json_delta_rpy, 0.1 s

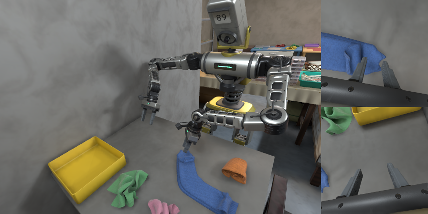R 436 -311 136, 50 4 -86, 7 -100 0, 60. L 407 -52 46, 22 -26 -94, -78 -63 -1, 35. Base. Camera 943 330 637, -63 -63 -45, -68 73 -8

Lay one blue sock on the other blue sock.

{"left": {"position": {"x": -0.2, "y": 0.4, "z": -6.3}, "rotation": {"roll": 0.0, "pitch": -0.1, "yaw": -0.5}}}
